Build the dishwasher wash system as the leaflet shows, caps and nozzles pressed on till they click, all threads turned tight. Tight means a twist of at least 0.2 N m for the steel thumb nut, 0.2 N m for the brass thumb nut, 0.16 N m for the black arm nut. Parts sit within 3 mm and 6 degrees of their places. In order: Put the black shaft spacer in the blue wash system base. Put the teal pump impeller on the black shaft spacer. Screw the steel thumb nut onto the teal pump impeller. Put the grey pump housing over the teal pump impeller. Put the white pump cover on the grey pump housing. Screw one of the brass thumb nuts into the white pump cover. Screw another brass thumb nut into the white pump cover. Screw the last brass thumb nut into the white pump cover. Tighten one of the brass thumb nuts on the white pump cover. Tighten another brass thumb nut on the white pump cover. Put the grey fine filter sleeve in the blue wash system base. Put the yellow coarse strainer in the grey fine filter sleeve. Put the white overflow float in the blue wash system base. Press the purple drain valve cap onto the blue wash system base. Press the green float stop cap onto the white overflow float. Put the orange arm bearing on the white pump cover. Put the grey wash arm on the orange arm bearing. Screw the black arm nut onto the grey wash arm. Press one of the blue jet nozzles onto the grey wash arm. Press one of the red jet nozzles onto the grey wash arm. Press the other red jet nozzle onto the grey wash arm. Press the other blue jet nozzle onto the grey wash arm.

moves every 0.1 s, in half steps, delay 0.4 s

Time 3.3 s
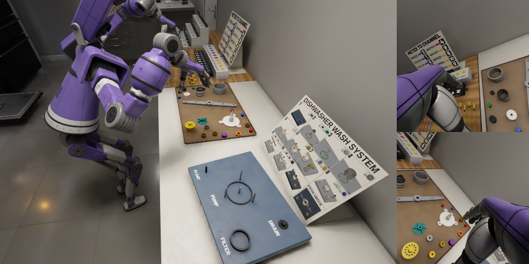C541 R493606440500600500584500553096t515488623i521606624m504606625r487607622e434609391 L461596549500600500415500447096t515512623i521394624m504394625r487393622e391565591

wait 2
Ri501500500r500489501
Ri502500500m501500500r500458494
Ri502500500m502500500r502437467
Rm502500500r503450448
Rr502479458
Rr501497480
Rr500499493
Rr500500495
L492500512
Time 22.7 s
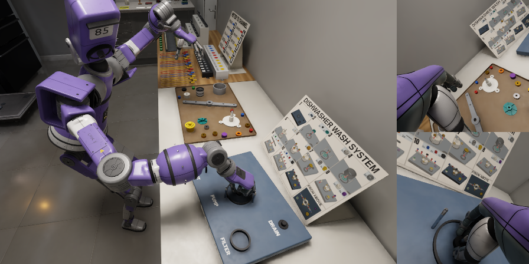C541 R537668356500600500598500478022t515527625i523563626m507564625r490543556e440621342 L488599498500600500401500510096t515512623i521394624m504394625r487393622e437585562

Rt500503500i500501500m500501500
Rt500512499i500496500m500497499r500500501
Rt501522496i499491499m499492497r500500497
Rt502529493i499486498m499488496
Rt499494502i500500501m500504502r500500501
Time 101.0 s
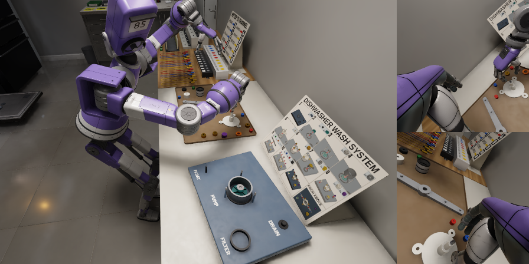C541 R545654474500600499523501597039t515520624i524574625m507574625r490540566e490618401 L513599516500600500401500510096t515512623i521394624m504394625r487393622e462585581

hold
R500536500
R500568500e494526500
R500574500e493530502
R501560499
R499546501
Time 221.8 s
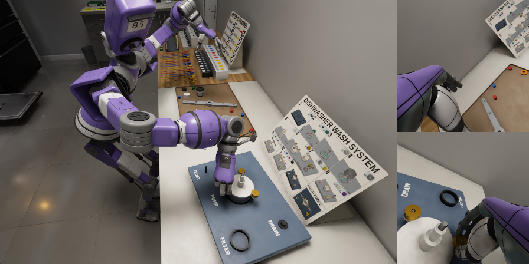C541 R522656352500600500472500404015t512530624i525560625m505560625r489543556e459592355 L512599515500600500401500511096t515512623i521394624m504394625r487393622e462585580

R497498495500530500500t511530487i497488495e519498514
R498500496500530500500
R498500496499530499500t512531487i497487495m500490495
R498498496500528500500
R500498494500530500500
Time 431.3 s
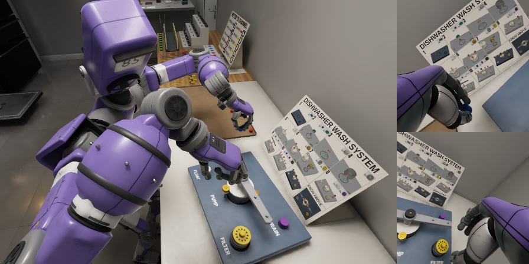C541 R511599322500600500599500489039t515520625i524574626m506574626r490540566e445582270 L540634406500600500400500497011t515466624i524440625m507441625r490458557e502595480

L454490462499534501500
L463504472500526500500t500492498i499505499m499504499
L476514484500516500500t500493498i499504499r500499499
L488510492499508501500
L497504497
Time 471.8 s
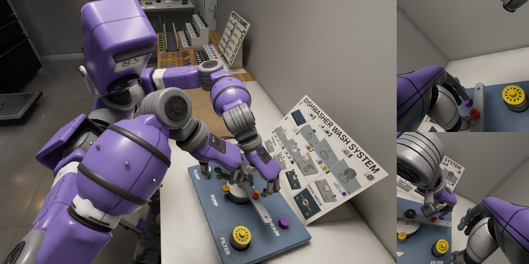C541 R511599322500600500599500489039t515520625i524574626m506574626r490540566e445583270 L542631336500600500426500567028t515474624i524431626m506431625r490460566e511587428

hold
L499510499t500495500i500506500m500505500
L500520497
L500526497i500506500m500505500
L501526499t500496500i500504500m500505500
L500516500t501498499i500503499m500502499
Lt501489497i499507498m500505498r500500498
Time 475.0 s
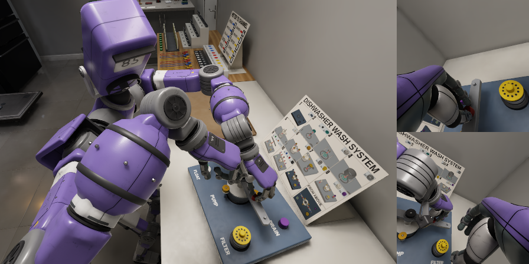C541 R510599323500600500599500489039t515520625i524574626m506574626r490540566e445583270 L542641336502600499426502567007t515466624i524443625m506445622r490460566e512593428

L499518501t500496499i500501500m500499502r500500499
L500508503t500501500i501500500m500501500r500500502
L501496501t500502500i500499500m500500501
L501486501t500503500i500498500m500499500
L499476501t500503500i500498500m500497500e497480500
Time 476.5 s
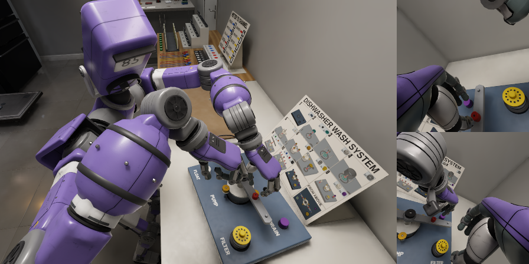C541 R511599322500600500599500489039t515520625i524574626m506574626r490540566e445582270 L542631336500600500426500567028t515475624i524431625m506432625r490460566e511587427

L513510576500476500500e505496563
L514514593500470500500e501492574
L516516603500468500500e499496579
L516518605501468501500e495500578
L516520605501466501500e492504576
L516520605501466501500e489506573
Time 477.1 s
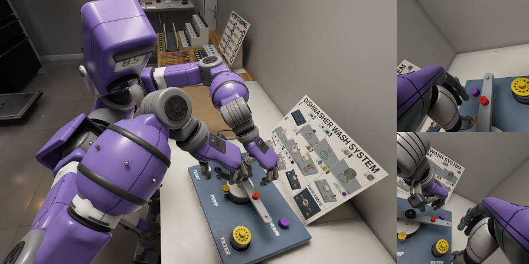C541 R511599322500600500599500489039t515520625i524574626m506574626r490540566e445582270 L544633351501600500416501554028t515475624i524431625m506432625r490460566e512586439

L514520604501468501500e484506572
L517520607501466501500e483508568
L523522601501466501500e479510562
L530520602500466500500e479510559
L531520600500468500500e477512552
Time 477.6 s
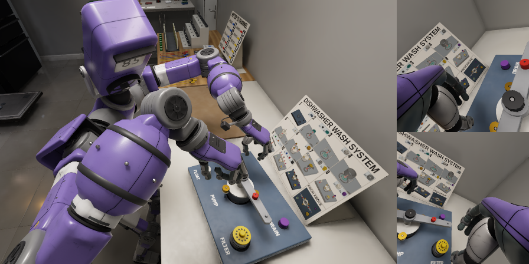C541 R511599322500600500599500489039t515520625i524574626m506574626r490540566e445582270 L548637376500600500404500529028t515475624i524431625m506432625r490460566e511587456

L530520605501466501500e476510551
L526520601501468501500
L523520604501468499500
L517520604501468499500
L512520604500468500500e469508544
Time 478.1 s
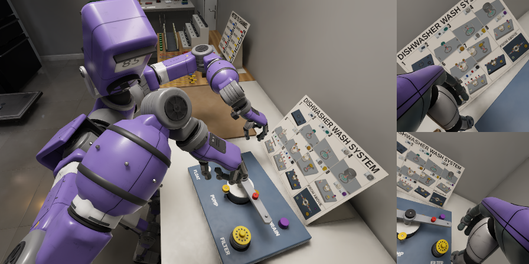C541 R511599323500600500599500489039t515520625i524574626m506574626r490540566e445582270 L556643407500600500400500495028t515475624i524431625m506432625r490460566e503590476

L507520603500468500500
L503518605500468500500
L499520606501466501500
L500518608503466500500
L506520604501466499500e468506530
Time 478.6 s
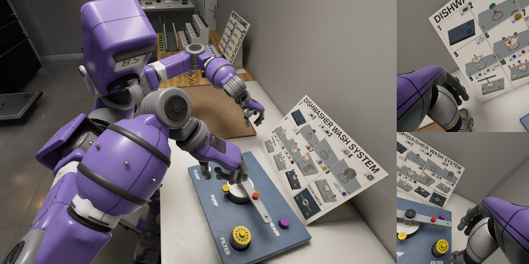C541 R511599322500600500599500489039t515520625i524574626m506574626r490540566e444582270 L560649435500600500406500465028t515475624i524431625m506432625r490460566e495594490

L512520607500466500500
L517520604500466500500
L516524605501466501500
L516520600501468499500
L514522596501470499500
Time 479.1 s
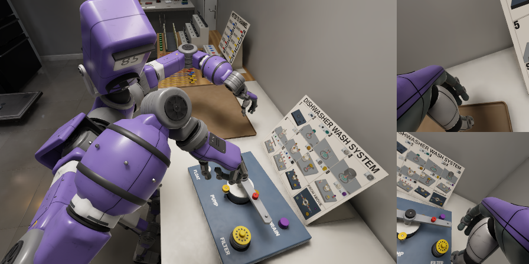C541 R511599323500600500599500489039t515520625i524574626m506574626r490540566e444581270 L562654464500600500422500438028t515475624i524431625m506432625r490460566e486597499

L511524577500476500500
L509526553500484500500e504500498
L504518528501490499500e504500498
hold
hold
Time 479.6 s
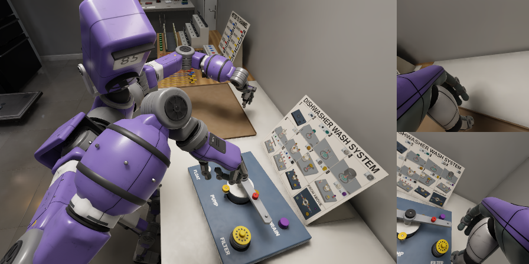C541 R511599323500600500599500489039t515520625i524574626m506574626r490540566e444582270 L566660489500600500443500418028t515475624i524431625m506432625r490460566e483601501

L500500500
B499500501
B497498508
B492496520
B486493535
B481490548
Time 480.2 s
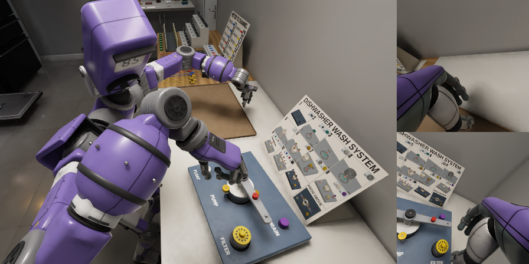C541 R511599323500600500599500489039t515520625i524574626m506574626r490540566e445582270 L566662493500600500446500416028t515475624i524431625m506432625r490460566e483601501

B477487559
B474485567
B473484571
B472483574
B473483572
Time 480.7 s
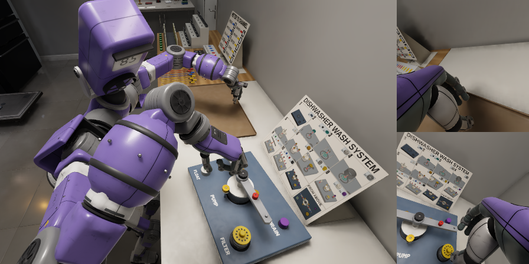C541 R512599332500600500600500501039t515520625i524574626m506574626r490540566e454582273 L546663508500600500457500410028t515475624i524431625m506432625r490460566e459601507

B475485567
B478487559
B481489550
B486492537
B491496523
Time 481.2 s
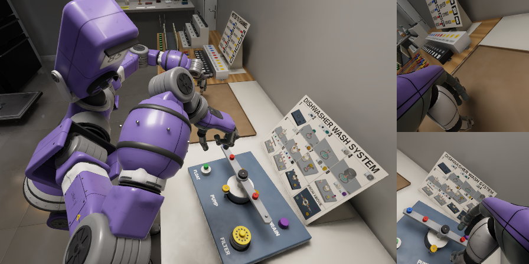C541 R509599352500600500596500527039t515520625i524574626m506574626r490540566e469582280 L496662531501600500482500402028t515475624i524431625m506432625r490460566e412601507

hold
hold
hold
hold
hold
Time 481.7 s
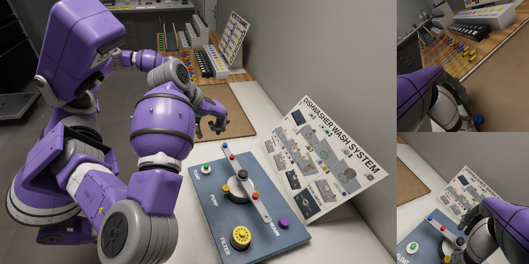C541 R506599362500600500591500541039t515520625i524574626m506574626r490540566e475582284 L468662537501600500496500400028t515475624i524431625m506432625r490460566e392601503

hold
hold
hold
L500504500
L503528497
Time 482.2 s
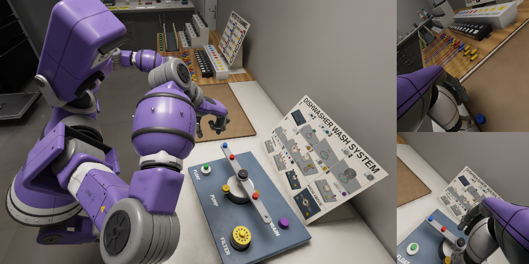C541 R506599363500600500591500541039t515520625i524574626m506574626r490540566e475582284 L468662538500600500496500400028t515475624i524431625m506432625r490460566e392601503

L505552497
L505556497
L505548497
L501536499
L501524499
L500512500
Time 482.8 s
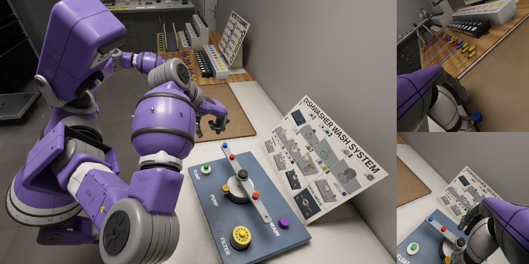C541 R506599363500600500591500541039t515520625i524574626m506574626r490540566e475582284 L469670537500600500496500400028t515475624i524431625m506432625r490460566e394604503

hold
hold
hold
Lt500495500i500505500m500505500
hold
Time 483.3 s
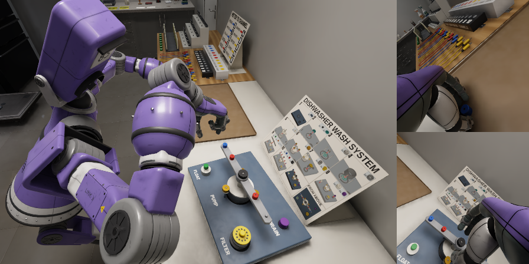C541 R506599363500600500591500541039t515520625i524574626m506574626r490540566e475582284 L469677537500600500496500400028t515475624i524431625m506432625r490460566e396606502

Lt500495500i500505500m500505500
Lt500496500i500505500m500505500
Lt500496500i500505500m500505500
Lt500496500i500506500m500505500
Lt500501500i500506500m500505500
Lt500497499i499502499m500501499
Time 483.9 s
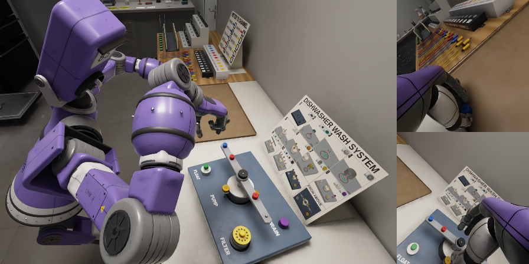C541 R506599363500600500591500541039t515520625i524574626m506574626r490540566e475582284 L469677537500600500496500400018t515470624i524437625m506437625r490460566e396606502

Lt500491497i499502498m500502498r500500498
Lt501487496i499502498m500502498r500500497
Lt501489497m500504498
Lt501491498i499505499m500505498r500500497
L500496500t501492498r500500497
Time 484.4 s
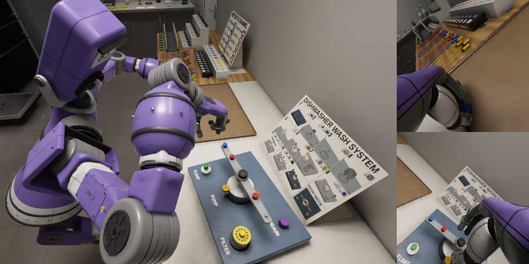C541 R506599363500600500591500541039t515520625i524574626m506574626r490540566e475582284 L469677537500600500496500400012t515468624i524442625m506441625r490460565e396606502

L500492500
L504482493500502500500r500499497
L510468482500508500500
L519462463500516500500e499482501
L531466439500524500500r500499498e503480500
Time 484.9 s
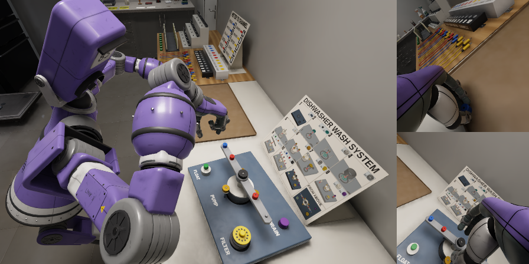C541 R506599363500600500591500541039t515520625i524574626m506574626r490540566e475582284 L469676537500600500496500400010t515466624i524441626m506441625r490460560e395606502

L541468421500532500500e510484498
L545472417500536500500e513490498
L545474414499536501500r500499499e520490496
L545472414499536501500e520488496
L546470415500536500500e527488494
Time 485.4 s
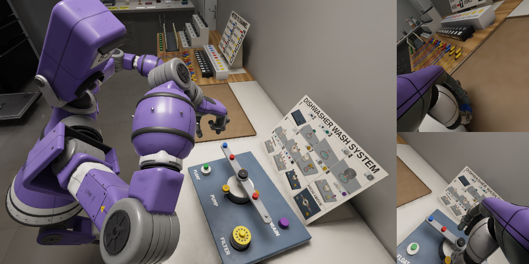C541 R506599363500600500591500541039t515520625i524574626m506574626r490540566e475582284 L475667524501600501479501402010t515466624i524441626m506441625r490458557e395602502

L543474415500536500500e528490493
L545470414500536500500e532488491
L545472414499536501500e538482488
L546472412499536501500
L546470415499536499500
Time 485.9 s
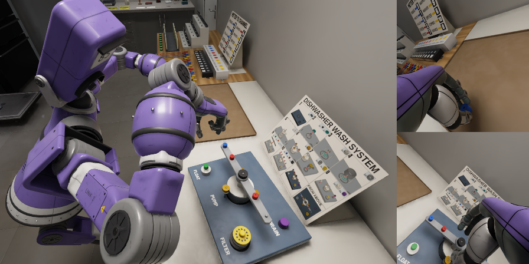C541 R506599363500600500591500541039t515520625i524574626m506574626r490540566e475583284 L486661503500600501450501414010t515466624i524441626m506441625r490457556e400600501

L545472414499538499500
L545472414500536500500e541482481
L545472414500536500500
L543474415499536501500
L545472414499536499500
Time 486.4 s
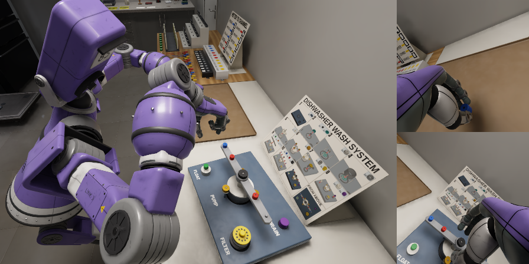C541 R506599363500600500591500541039t515520625i524574626m506574626r490540566e475582284 L498653480500600501424501435010t515466624i524441626m506441625r490457556e411596498

L546470412499536499500e548482468
L546472412500536500500
L546470412500536500500
L545472414500536500500
L545472414499536499500
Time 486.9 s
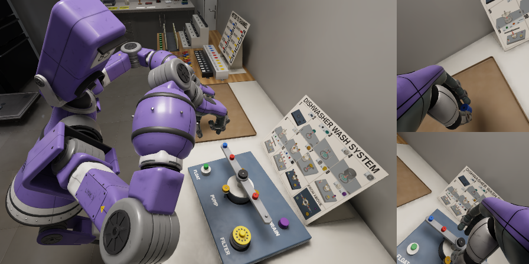C541 R506599363500600500591500541039t515520625i524574626m506574626r490540566e475582284 L512644454500600500405500468010t515466624i524441626m506441625r490457556e426591489

L543472415499536499500e545490452
L545472414499536499500e545488446
L546470415500536500500
L545472417500536500500
L545474414499536499500
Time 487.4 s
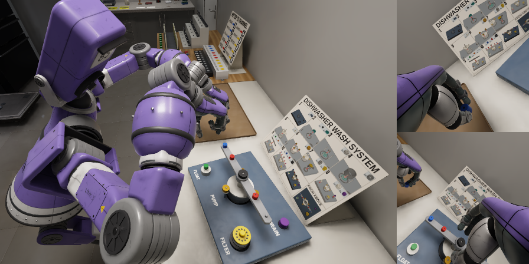C541 R506599363500600500591500541039t515520625i524574626m506574626r490540566e475582284 L524637431500600500400500501010t515466624i524441626m506441625r490457556e439589477

L543478415499536499500
L538490427501530499500
L529506443501524499500
L518514465499516499500
L508508485
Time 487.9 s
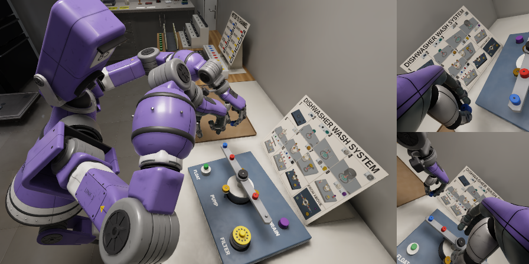C541 R506599363500600500591500541039t515520625i524574626m506574626r490540566e475582284 L535630410500600500405500531010t515466624i524441626m506441625r490457556e450589463

hold
hold
hold
hold
hold
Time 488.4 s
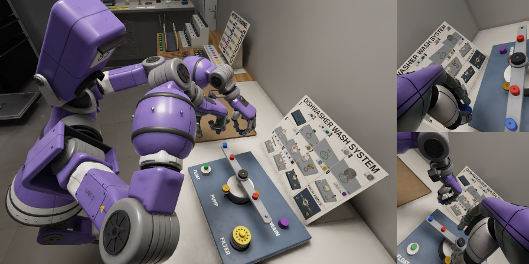C541 R506599363500600500591500541039t515520625i524574626m506574626r490540566e475582284 L540631399500600500411500546010t515466624i524441626m506441625r490457556e456592449

L501500501
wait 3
B501500497
B503500487
L501502501 B506500472
B509500458
B512500446
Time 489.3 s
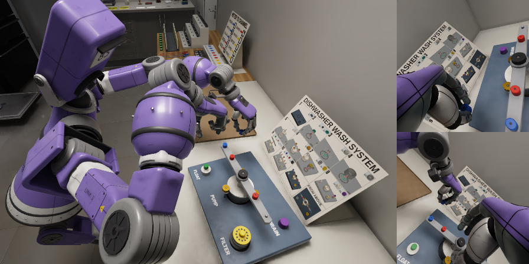C541 R506599362500600500591500541039t515520625i524574626m506574626r490540566e475582284 L540631399500600500411500546010t515466624i524441626m506441625r490457556e456592449

B514500437
B515499430
B516499426
B515499429
B515500430
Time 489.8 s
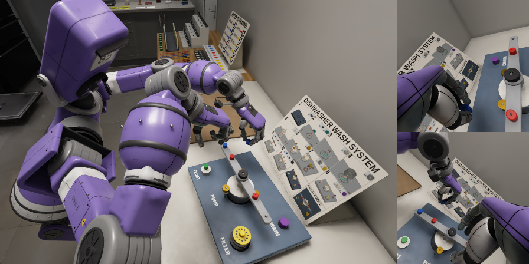C541 R507599350500600500595500530039t515520625i524574626m506574626r490540566e467582276 L546631382500600500417500556010t515466624i524441626m506441625r490457556e468592442

B514500435
B512500445
B509499457
B506499470
B503500484
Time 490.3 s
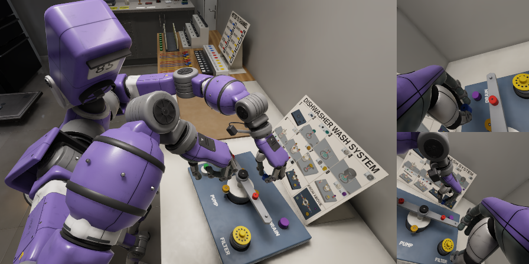C541 R504599321500600500600500503039t515520625i524574626m506574626r490540566e446582260 L550631342500600500435500576010t515466624i524441626m506441625r490457556e491592420

hold
hold
hold
hold
L500504500499500499500
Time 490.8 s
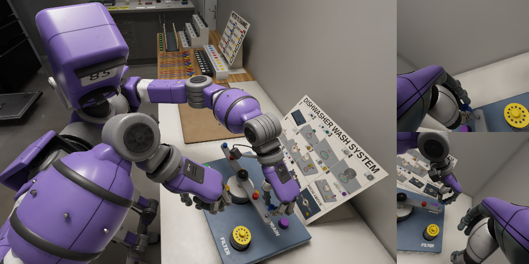C541 R500599306500600500599500489039t515520625i524574626m506574626r490540566e433582254 L548631320500600500447500585010t515466624i524441626m506441625r490457556e500592406

L496520507488500495500
L494538513478500494500
L492542512476500494500
L495534506481500494500
L497522500
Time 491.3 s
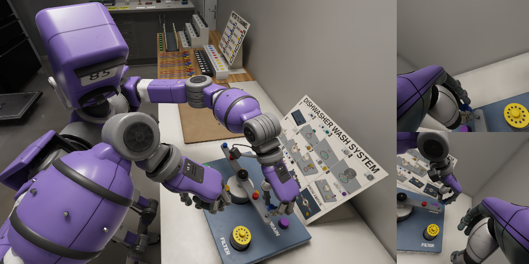C541 R500599306500600500599500489039t515520625i524574626m506574626r490540566e433582254 L548632320501600498446502584010t515466624i524441626m506441625r490457556e501594409

L501516499
L501510499
L501506499
L501504496
L501504496
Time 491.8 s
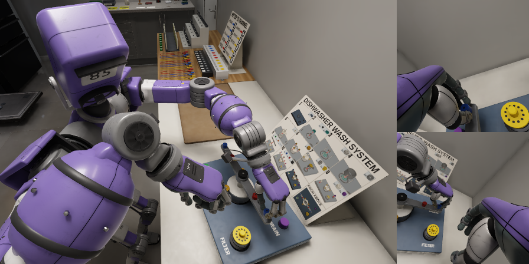C541 R500599306500600500599500489039t515520625i524574626m506574626r490540566e433582254 L547640322506598483447517583010t515466624i524441626m506441625r490457556e502601419

L500504497
L501504499
L504504496509500502500
L504504493519500506500
L501504493522500509500
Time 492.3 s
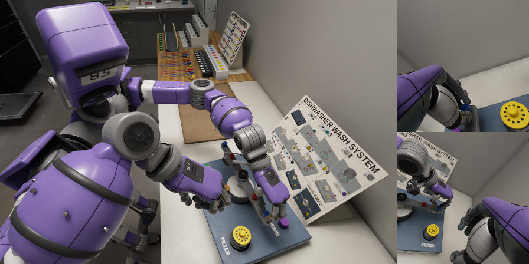C541 R500599306500600500599500489039t515520625i524574626m506574626r490540566e433582254 L547641321506598484447517583010t515466624i524441626m506441625r490457556e502602418

L501504493520500507500
L501504496513500504500
hold
L500502500i499505498m500503499
hold
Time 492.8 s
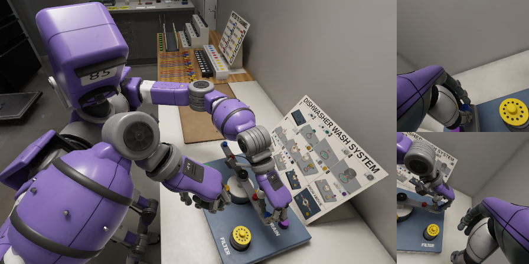C541 R500599306500600500599500489039t515520625i524574626m506574626r490540566e433582254 L547642320501600496446504584010t515466624i524441626m506441625r490457556e501599409

Lt502489496i499507497m500505498
L500506500503500500500t503479492i498511496m500509496r500501501
L500510497507500501500t504472488i497515494m499513494
L500512497
L501514499504500501500r500499499
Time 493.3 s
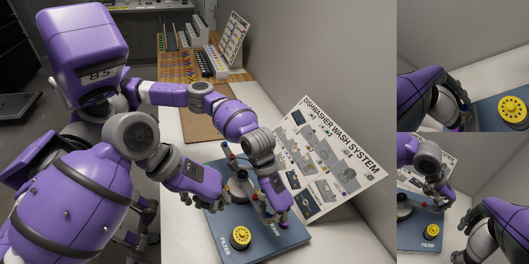C541 R500599306500600500599500489039t515520625i524574626m506574626r490540566e433582254 L547642320500600500446500584010t515466624i524442625m506441625r490457556e501598407

L501516499
L501518499
L500520500
L500522500501500501500
L501522499
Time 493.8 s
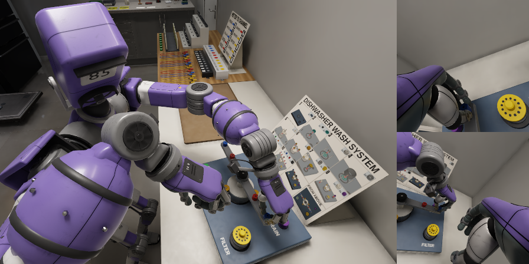C541 R499599306500600500599500489039t515520625i524574626m506574626r490540566e433582254 L547643320499600504446496584007t516465623i524442625m505443625r490457556e500598404

L501520499
L499520499
Lt503472488i497513495m501512494
hold
hold
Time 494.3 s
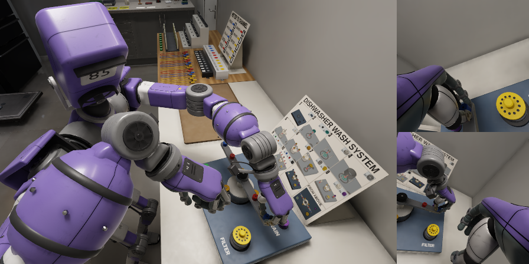C541 R499599306500600500599500489039t515520625i524574626m506574626r490540566e433582254 L547645320499600505446496584007t516466624i524443625m505443624r490457556e500599404

L500518497t501477491i497510496m499510495r500499499
L499512499t500485495i498506498m499507497r500499498
L499504499497500500500t500490498i498503499m499504499e502496510
L500496500494500497500
L499492501493500499500t501489497r500500501
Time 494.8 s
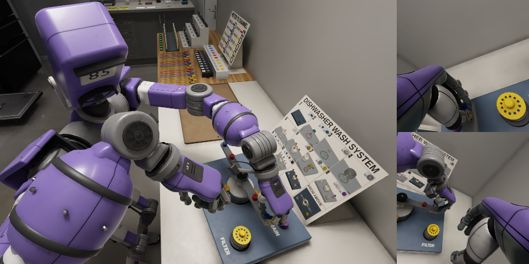C541 R499599306500600500599500489039t515520625i524574626m506574626r490540566e433582254 L547645320499600505446496584008t516466624i525443625m506442624r490456556e500599404

L499490501493500499500
L501492501i499505498
hold
Lr500501500
hold
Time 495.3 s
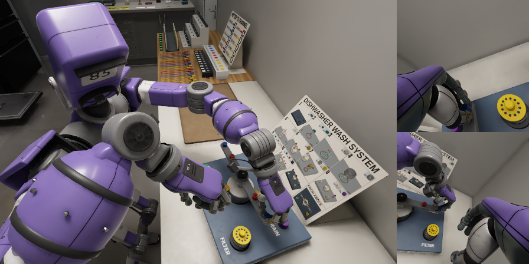C541 R500599306500600500599500489039t515520625i524574626m506574626r490540566e433582254 L547643320500600500446500584010t516466624i524442625m505441625r490456555e501598407

Lt500492498i499504499m500504498
Lt500497499i500501499m500501499r500499500
Lt500501500i500499500m500499500
Lt500501500i500499500m500499500
Lt500502500i500498500m500498500
Lt500502500i500498500m500497500
Lt500505500i500494500m500493500r500501502
Lt500506500i500493500m500492500r500502505
Lm501495500
Lr500501505
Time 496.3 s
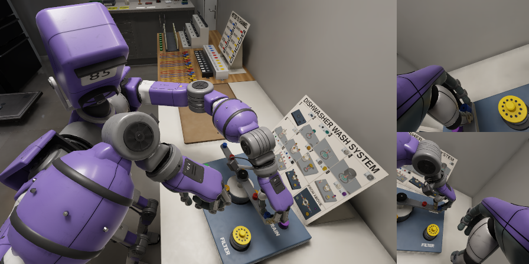C541 R500599306500600500599500489039t515520625i524574626m506574626r490540566e433582254 L547642320500600500446500584014t516468625i524440625m505440625r490456555e501598408

Lr500501505
Lr500501505
Lr500501503
L500498500r500501502
L500494500
